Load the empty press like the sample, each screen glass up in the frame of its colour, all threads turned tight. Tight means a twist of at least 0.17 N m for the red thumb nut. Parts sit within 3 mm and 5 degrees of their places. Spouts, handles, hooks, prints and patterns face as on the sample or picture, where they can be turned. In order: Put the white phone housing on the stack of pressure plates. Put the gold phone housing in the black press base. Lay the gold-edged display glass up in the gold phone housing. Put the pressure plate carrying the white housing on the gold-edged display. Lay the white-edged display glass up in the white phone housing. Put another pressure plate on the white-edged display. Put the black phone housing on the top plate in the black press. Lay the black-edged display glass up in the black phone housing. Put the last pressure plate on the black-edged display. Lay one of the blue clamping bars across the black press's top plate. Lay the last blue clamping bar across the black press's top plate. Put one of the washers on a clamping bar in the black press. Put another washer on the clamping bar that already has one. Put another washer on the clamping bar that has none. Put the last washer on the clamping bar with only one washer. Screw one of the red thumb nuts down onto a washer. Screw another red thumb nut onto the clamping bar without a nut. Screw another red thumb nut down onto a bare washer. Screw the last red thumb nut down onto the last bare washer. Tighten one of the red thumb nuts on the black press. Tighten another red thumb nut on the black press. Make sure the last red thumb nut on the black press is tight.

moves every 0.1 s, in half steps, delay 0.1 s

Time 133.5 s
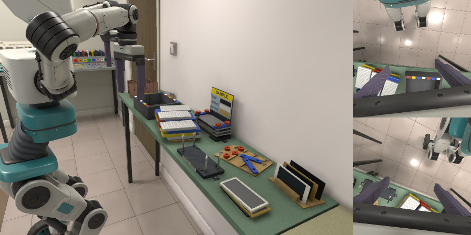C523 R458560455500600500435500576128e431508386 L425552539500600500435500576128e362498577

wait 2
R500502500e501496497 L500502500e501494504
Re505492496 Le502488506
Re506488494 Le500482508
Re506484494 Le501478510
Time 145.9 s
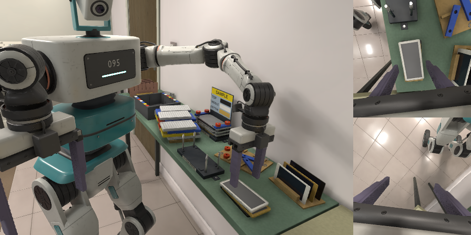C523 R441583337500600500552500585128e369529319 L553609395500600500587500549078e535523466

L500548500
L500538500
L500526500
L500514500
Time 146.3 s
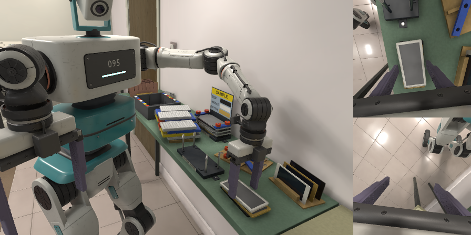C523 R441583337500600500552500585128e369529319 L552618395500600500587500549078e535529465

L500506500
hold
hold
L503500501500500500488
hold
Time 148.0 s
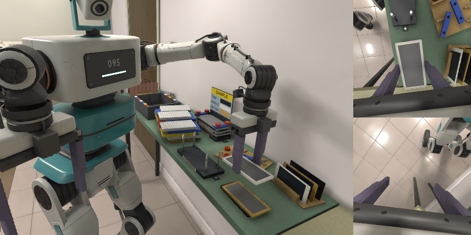C523 R441583337500600500552500585128e369529319 L552595397500600500587500548069e535518468

L492474588501506502500e515476590
L489490608501508502500e513482609
L488496617501508502500
L487496619503508501500
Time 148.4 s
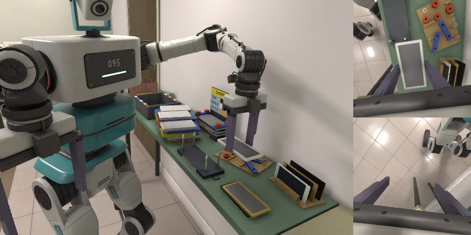C523 R441583337500600500552500585128e369529319 L550589416501600499590500544069e537511487

L487496619503510501500
L487496619503510501500
L487496619503508501500
L487498615503508501500e464514607
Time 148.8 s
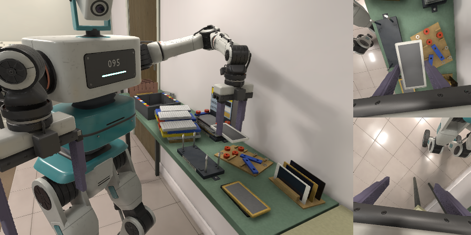C523 R441583337500600500552500585128e369529319 L547588442500600499593500538069e535512513

L491498593
L493498565502504499500
L495500533
L499500511
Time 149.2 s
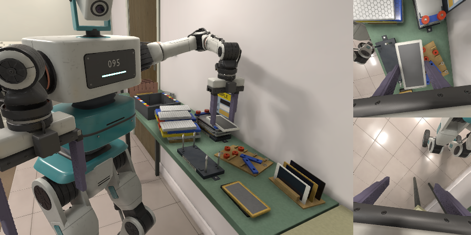C523 R441583338500600500552500585128e369529319 L545588460501600500594500534069e528516532

L501500502501500502500
hold
hold
B499500501
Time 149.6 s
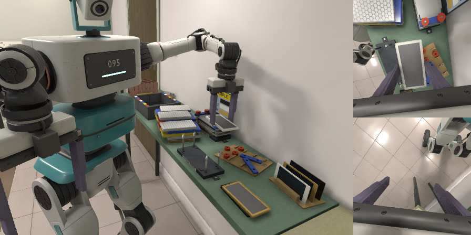C523 R441583337500600500552500585128e369529319 L545588460500600500594500534069e527516533

B498500508
B497500522
L501500502 B495500538
R503500501 B492500551
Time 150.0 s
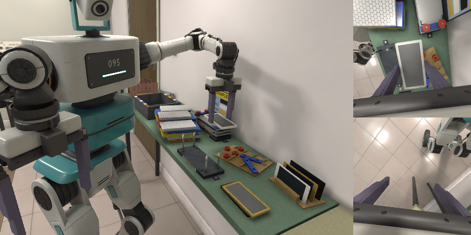C523 R445583339500600500548500588128e372529318 L543588466500600500592500538069e524516537

B490499561
L499498503 B489499567
R500500500 B489499570
B490500569
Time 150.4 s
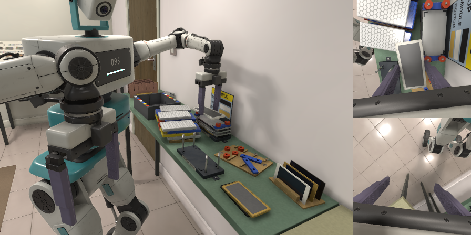C523 R461583347500600500531500595128e393529313 L534588491500600500584500555069e503517556

B491500564
B492499555
B493499543
B495500529
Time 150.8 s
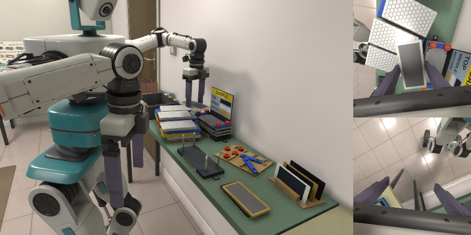C523 R476583359500600500513500599128e416529312 L520588513500600499572500569069e477517571

R499500498 L501500497 B498500513
R499500498 L503500497 B502500509
B506500518
L500500500 B509500535
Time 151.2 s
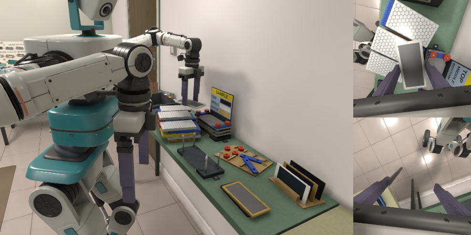C523 R480583362500600500508500600128e423529312 L517588518500600500569500573069e469516575

B512501549
R501500504 L499500503 B515501560
B518501567
L501500502 B518501570
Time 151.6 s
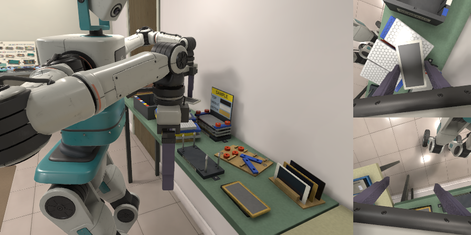C523 R499583374500600500493500600128e447529315 L511588534500600500556500583069e456516582

B517501568
B516501562
B513501552
B510501540
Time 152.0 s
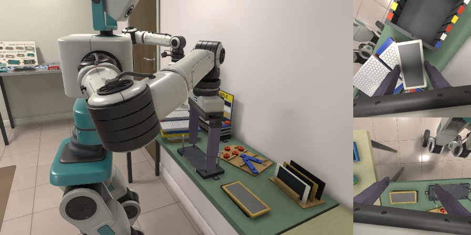C523 R520583393500600500473500596128e482529326 L500588552500600500539500592069e436517588

L499498498 B506500525
R499498498
R499500496 L501498497
L501498497
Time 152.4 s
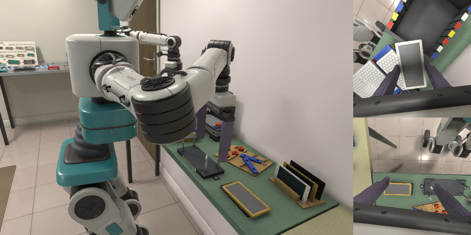C523 R525583399500600500467500594128e495529332 L496588557500600500533500594069e428517590

hold
hold
L494500523500492500500
L486500550500482500500
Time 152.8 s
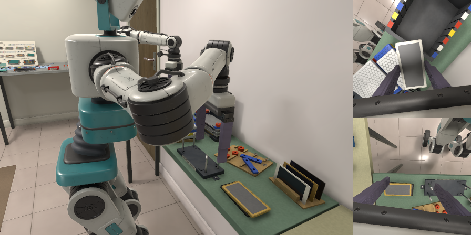C523 R525583399500600500467500594128e494529331 L496588557500600500533500594069e428516589

L478502584500470500500
L472502607500462500500
L469504616500458500500
L469504618503458501500
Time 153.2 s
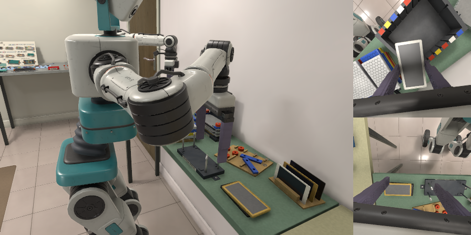C523 R525583399500600500467500594128e494529331 L491588576500600499509501600069e418521591

L469502618503458501500
L469502616503458501500e472508498
L469502616502458499500e483504499
L471502618502458499500e491500499
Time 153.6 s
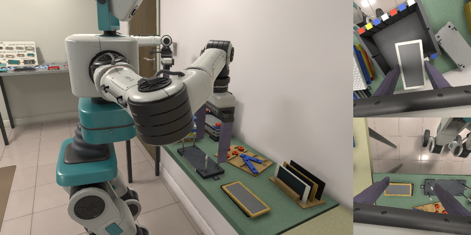C523 R525583399500600500467500594128e494529331 L483589602500600499477501597069e410525591

L471504618503458501500
L471502618503458501500
L471502618503460501500
L472506613502460499500
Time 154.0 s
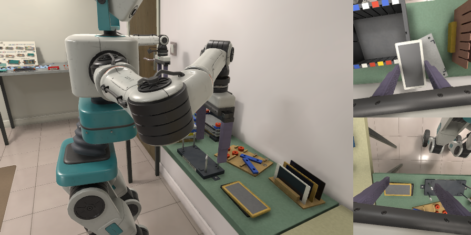C523 R525583399500600500467500594128e494529331 L476590628500600499448501585069e411525591

L480522590504468499500
L488542562504478501500
L495562533
L501574510
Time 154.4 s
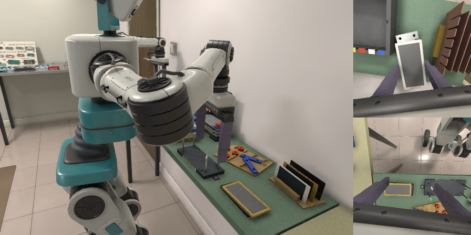C523 R525583399500600500467500594128e494529331 L472597645500600499431500572069e419525591

L503566501e508510500
L502546499
L502522499
hold
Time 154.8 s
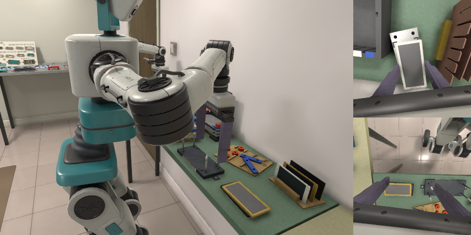C523 R525583399500600500467500594128e494529332 L472609645499600500431499573069e421528592

hold
L500498500500498500500
hold
hold
L503512495500494500500
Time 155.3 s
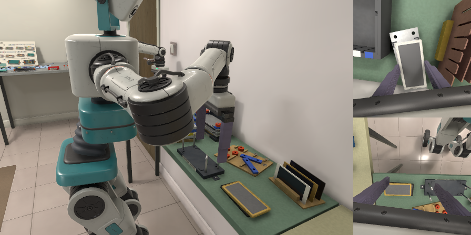C523 R525583399500600500467500594128e494529332 L472610645500600500431500572069e421528592

L503526491499490498500
L502524493499492498500
L499514498
hold
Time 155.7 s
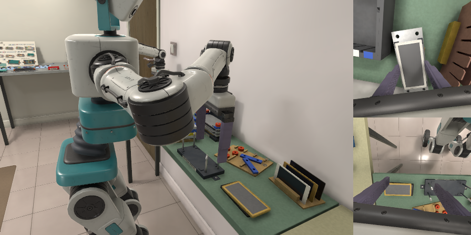C523 R525583399500600500467500594128e494529332 L472614644500600500427500568069e421529592

L503504501500500500500
hold
hold
L501502502
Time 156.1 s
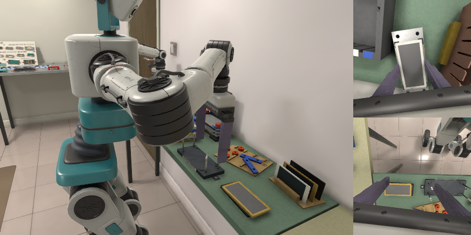C523 R525583399500600500467500594128e494529332 L472614644499600499427500568069e423529592

L501500502
hold
hold
L502500499
hold
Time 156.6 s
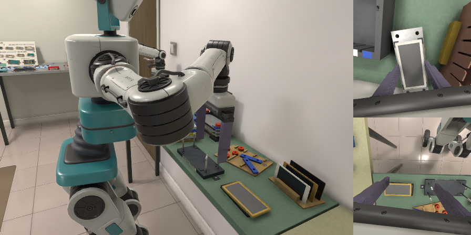C523 R525583399500600500467500594128e494529332 L473614644500600500427500568069e422529592

L500502500
hold
hold
L500500500500502500510
hold
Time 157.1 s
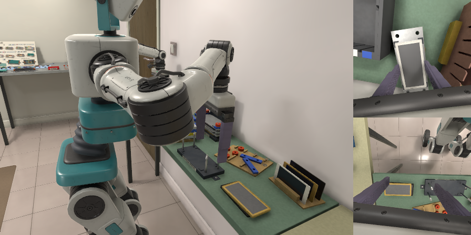C523 R525583399500600500467500594128e494529332 L473614644500600500427500568069e422530592

hold
hold
hold
hold
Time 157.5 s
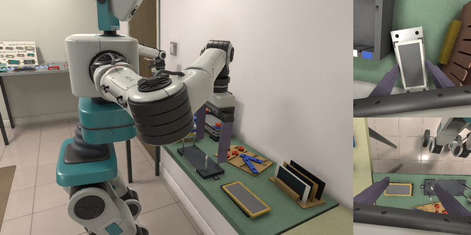C523 R525583399500600500467500594128e494529332 L473614644500600500428500569079e422530592

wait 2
R516504497500524500490 L500482500
R534510496500550500472 L500458500
R552516492500576500500 L500432500
R566518490500594500460 L499416498
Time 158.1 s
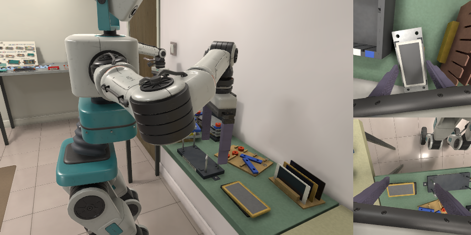C523 R528584399500600500485500599128e495529332 L473610644500600500428500569079e421528592

R570518491500602500467 L500416485
R570520491499602498485 L499426469
R569522491499598498500 L496450439
R560528492499590498500e522498516 L495472408
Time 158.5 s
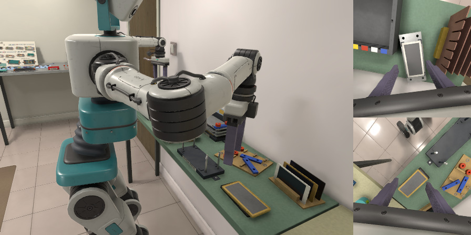C523 R543588397499600500555500583079e501530335 L473593641500600500428500569079e416525591

R540550494499560498500 L494484387
R520570496499528498500 L494490378
R506568498 L495492376
R500550500499502498500 L495492376
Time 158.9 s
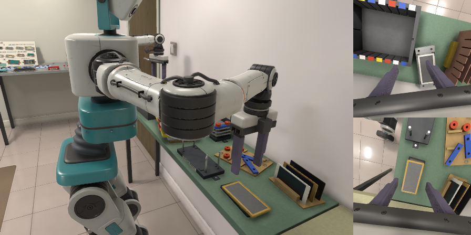C523 R552598395499600500587501549079e504531338 L472588619500600501428499569079e402528590

R500526500 L493492376
L493492376
R500500500 L493492376
L495492376
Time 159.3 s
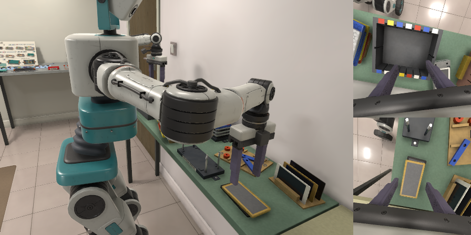C523 R553605395500600500588500548079e505532338 L471586592500600502427499569079e396531589

L495492374
L494492378
L495494401
L497496430
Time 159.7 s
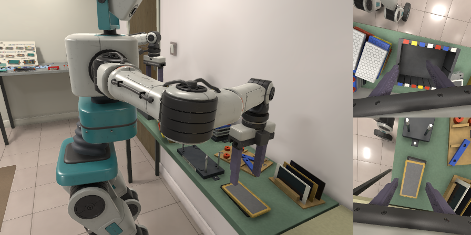C523 R553605395500600500587500548079e504532338 L470583566501600502427499569079e399529589

L498500461
hold
hold
L500500500
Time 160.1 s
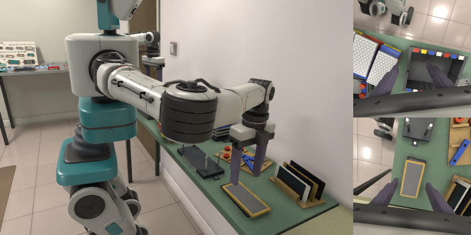C523 R553605395500600500587500549079e504532338 L469583557500600501428500569079e403527590

R500502500
R501510497500502500500
R503520495500504500500
R505534490500506500500
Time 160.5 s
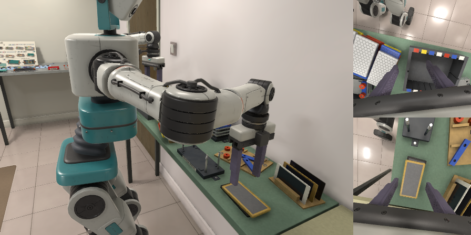C523 R553606395500600500588500548079e504533338 L469583557500600500428500569079e403527590

R507544487500508500500
R506550492
R503548497
R500540500
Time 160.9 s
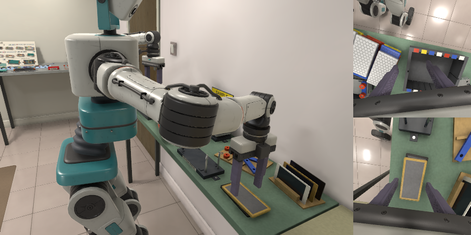C523 R554615393500600500590500544079e505535338 L469583557500600500428500569079e403527590

R500528500502500499500
R500514500
hold
hold
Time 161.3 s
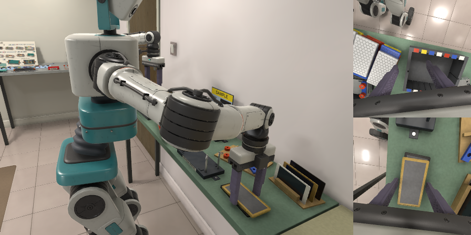C523 R554621393500600500590500544079e505536339 L469583557500600500428500569079e403527590

R500500500500500500488
hold
hold
hold
hold
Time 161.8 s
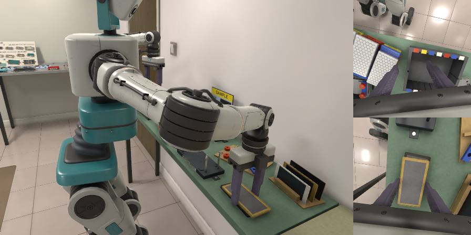C523 R554621393500600500590500544069e505536338 L469583557500600500428500569079e403527590

hold
R500500500500500500496
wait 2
R500480500
R500456500
R500428500
R500408500
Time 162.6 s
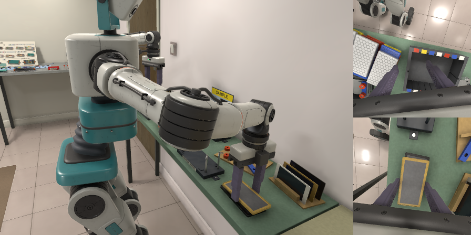C523 R554617393500600501590500544069e504535338 L469583557500600500428500569079e403527590

R501400502
R496406508
R484428530
R468452558e524484518 Le500502500
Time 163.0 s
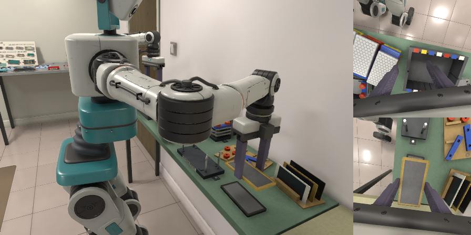C523 R554597394500600501590499544069e503532337 L469583557500600500428500569079e403527590

R453476586
R444492603
R439500609
R438502611
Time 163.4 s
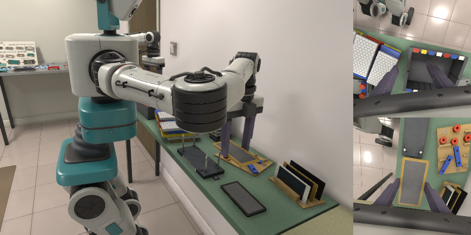C523 R544590411501600500590500544069e511529343 L469583557500600500428500569079e403527590

R438500611e562494573
R439502609503500501500e559492582
R445510599e551494585
R453522584
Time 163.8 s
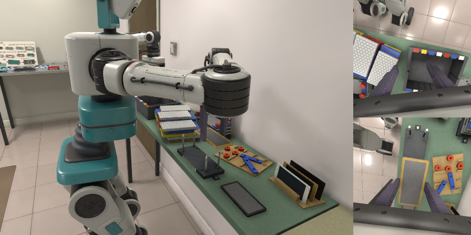C523 R531590434500600500590500544069e524528360 L469583557500600500428500569079e403527590

R472546553
R489574520
R499586503
R499586498
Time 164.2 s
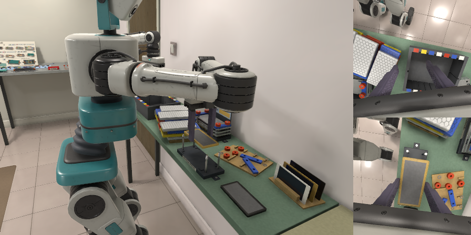C523 R524600446500600500590500544069e530532371 L469583557500600500428500569079e403527590

R499570498
R500550500
R500524500
R500506500
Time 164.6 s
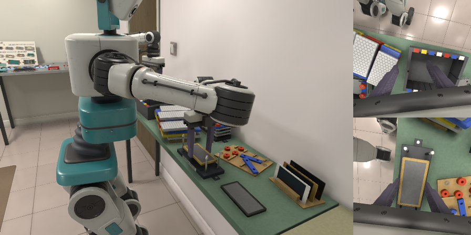C523 R523616446500600501590500544069e530540371 L469583557500600500428500569079e403527590

hold
hold
R500506500
R500514500
R500514500500498500500
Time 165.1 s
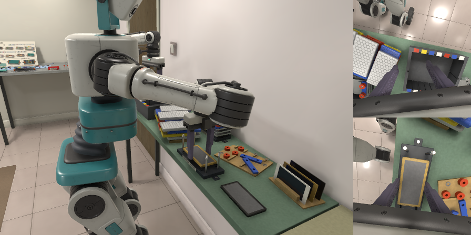C523 R524617446500600501590500544069e530541371 L469583557500600500428500569079e403527590

R500510500
hold
hold
R500500500501500502510
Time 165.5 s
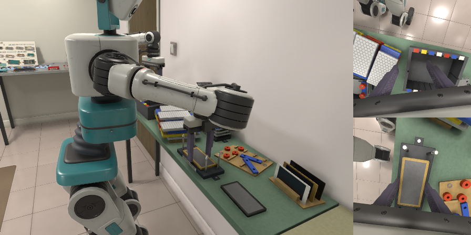C523 R524620446500600500589500545069e530542372 L469583557500600500428500569079e403527590

hold
hold
hold
hold
